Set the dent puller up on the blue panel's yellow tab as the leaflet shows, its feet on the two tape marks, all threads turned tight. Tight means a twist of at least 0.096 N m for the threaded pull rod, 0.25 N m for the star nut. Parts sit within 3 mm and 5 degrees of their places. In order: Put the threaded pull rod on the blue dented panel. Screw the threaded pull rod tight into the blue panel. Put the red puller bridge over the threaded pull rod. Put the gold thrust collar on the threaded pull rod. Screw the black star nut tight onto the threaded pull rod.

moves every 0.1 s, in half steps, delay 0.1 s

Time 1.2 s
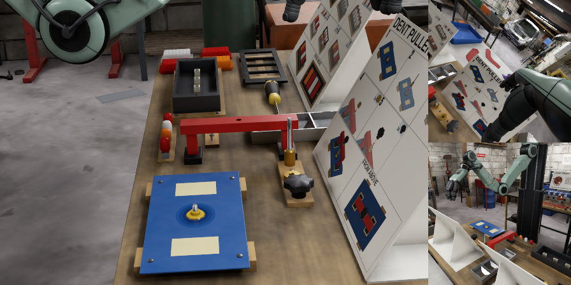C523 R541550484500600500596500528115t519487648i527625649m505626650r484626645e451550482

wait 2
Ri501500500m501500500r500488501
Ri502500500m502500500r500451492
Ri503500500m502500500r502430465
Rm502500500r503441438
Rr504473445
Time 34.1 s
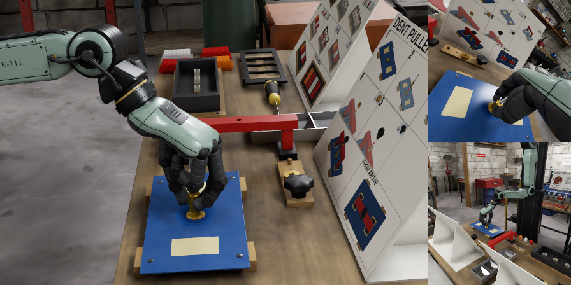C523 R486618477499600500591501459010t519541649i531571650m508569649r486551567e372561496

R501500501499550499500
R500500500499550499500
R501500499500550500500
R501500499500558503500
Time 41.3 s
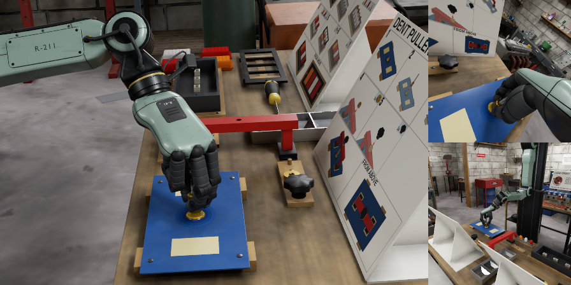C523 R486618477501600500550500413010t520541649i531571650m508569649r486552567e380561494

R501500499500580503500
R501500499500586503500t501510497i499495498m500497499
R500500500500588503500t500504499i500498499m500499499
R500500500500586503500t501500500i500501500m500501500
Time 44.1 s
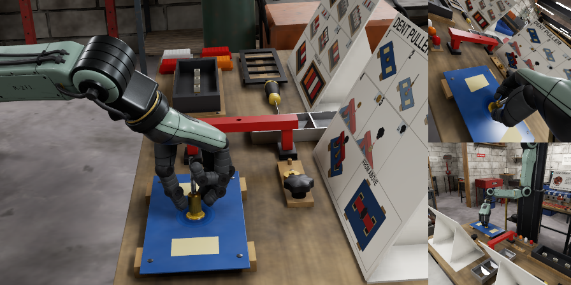C523 R486618477500600499580500560023t519535648i531577650m508577649r486549579e387561492

R500500500500420503500t500504500i500497500m500496500
R501500499500412503500i500496500
R501500499500430503500t500504500i500496500m500496500
R500500500500466503500t500499500i500496500m500496500
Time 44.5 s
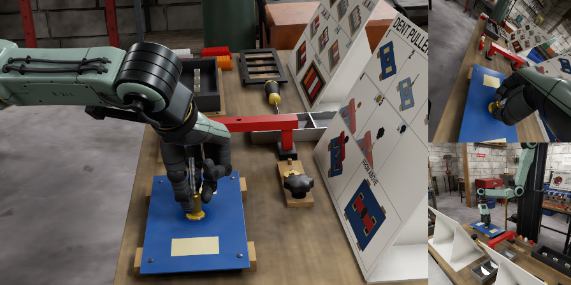C523 R487618477501600499533500594016t519538648i531574650m508573649r486549579e404558484

Ri500496500m500496500
Ri500496500m500496500
Ri500495500m500501500
R500500500i499500500m500499500
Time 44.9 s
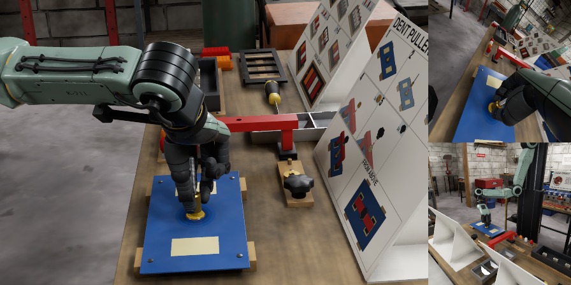C523 R487618477500600499529501596014t519537648i531570650m508570650r486549579e405558483

Rt501505499i499498499m500497499r500500499
R499500499500514500500t501512497i499496498m500494498r500500496
R499500499500534500500t501513497i499494498m499494497
R500500500500540500500t502514496i499493497m499492496r500500496
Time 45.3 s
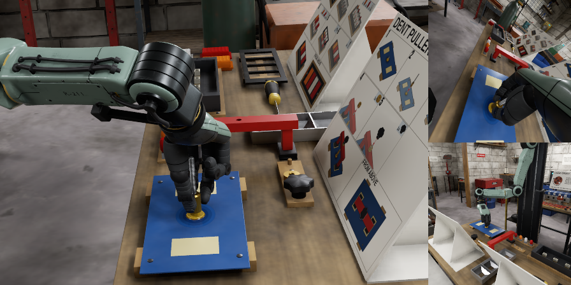C523 R487618477499600500541501591011t519539648i531569650m508570650r486549576e402559485

R500500500500530500500t502516495i499492497m499491496r500500497
R500500500500522500500t503519494i498491497m500490496r500500497
R500500500500498500500t503522492i498489496m500489495r500501497
Rm500490495r500501497
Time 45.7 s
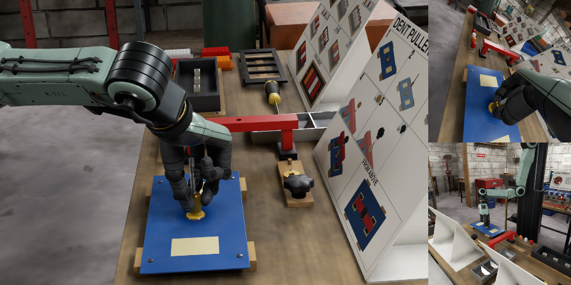C523 R487618477499600500553501585010t519540648i531569650m508569649r486549572e398559486

Rr500501497
Rt502521493r500501497
hold
R499500501500502500500t503523491i497488495m499488494r500501498
